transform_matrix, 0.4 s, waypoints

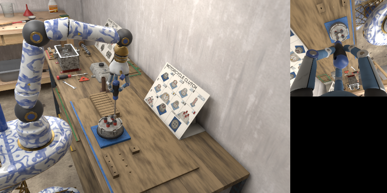R 435 -88 323, -8 9 -99, -61 78 12, 27, tips 0 -18 145, 21 11 150, -20 12 150. Base. Camera -36 -923 919, 51 66 -56, 82 -57 7
matrix: -0.787 -0.612 -0.076 0.435 -0.616 0.782 0.093 -0.088 0.003 0.121 -0.993 0.323; gripper: 0.027; thumb: 0.000 -0.018 0.145; index: 0.021 0.011 0.150; middle: -0.020 0.012 0.150
base: 0.000 0.000 0.000

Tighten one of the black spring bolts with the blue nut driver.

matrix: -0.788 -0.612 -0.073 0.435 -0.616 0.781 0.101 -0.088 -0.005 0.124 -0.992 0.308; gripper: 0.012; thumb: 0.000 -0.013 0.143; index: 0.012 0.007 0.147; middle: -0.010 0.007 0.146
